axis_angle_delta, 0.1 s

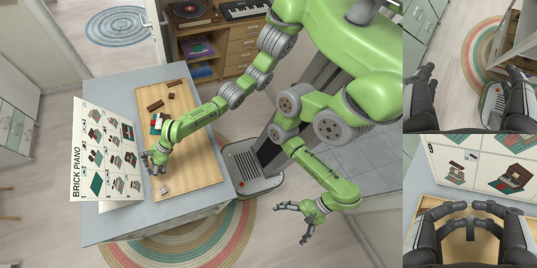R 676 40 59, 55 13 -83, 23 -97 0, 6, tips 18 -11 131, 18 11 131, -18 13 131, -18 -13 132. L 168 421 -10, 52 16 -84, 27 -96 -1, 126, tips 18 74 147, 18 -74 147, -18 -74 147, -18 74 147. Base. Camera 542 343 835, -15 -46 -88, -96 30 1

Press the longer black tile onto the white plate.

right position: -0.9 -3.0 0.4; rotation: -0.03 0.06 1.00 9.5; gripper: 0.6; thumb: 0.0 0.0 0.0; index: 0.0 0.0 0.0; middle: 0.0 -0.7 -0.4; ring: 0.0 0.7 -0.4
left position: 0.0 0.0 0.0; rotation: -0.93 0.32 0.19 0.1
base: 0.0 0.0 0.0
